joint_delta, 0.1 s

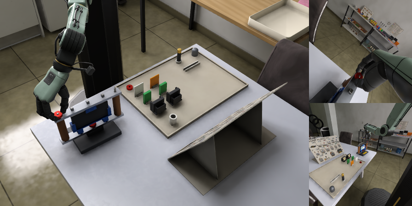R joints -4 18 79 -30 -74 53, 683 -42 954, 0 -1 -100, 68 -73 1, 19, tips 19 36 149, 31 74 150, 8 74 149, -13 49 73. Torso joints 837. Base. Camera 1455 265 1778, -70 3 -71, 4 100 1

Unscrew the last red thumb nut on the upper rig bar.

R503497505507507483485t503525492i498487496m500490496r500501497 B500500500
